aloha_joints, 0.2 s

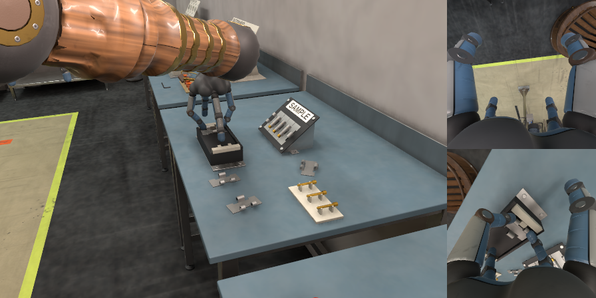R joints -3 73 -79 49 71 -89 89, 797 113 65, -2 -2 -100, 79 -61 -1, 41, tips 0 -30 178, 116 0 177, -1 30 178, -115 0 177. L joints -22 87 83 120 -91 -97 -8, 503 524 256, 0 0 -100, 0 -100 0, 195, tips 0 110 179, 110 0 179, 0 -110 179, -110 0 179. Torso joints 407. Base. Camera -27 -573 521, 70 55 -46, 60 -80 -4
[-0.384, 1.523, 1.449, 2.091, -1.586, -1.700, -0.135, 1.00, 0.000, 0.110, 0.179, 0.110, 0.000, 0.179, 0.000, -0.110, 0.179, -0.110, 0.000, 0.179, -0.050, 1.282, -1.378, 0.863, 1.231, -1.550, 1.549, 0.21, 0.000, -0.030, 0.178, 0.116, 0.000, 0.177, -0.001, 0.030, 0.178, -0.115, 0.000, 0.177, 0.407, 0.000, 0.000, 0.000]

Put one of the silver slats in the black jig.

[-0.384, 1.523, 1.449, 2.091, -1.587, -1.700, -0.135, 1.00, 0.000, 0.110, 0.179, 0.110, 0.000, 0.179, 0.000, -0.110, 0.179, -0.110, 0.000, 0.179, -0.050, 1.282, -1.379, 0.862, 1.231, -1.550, 1.549, 0.24, 0.000, -0.033, 0.178, 0.116, 0.000, 0.177, -0.001, 0.033, 0.178, -0.116, 0.000, 0.177, 0.407, 0.000, 0.000, 0.000]
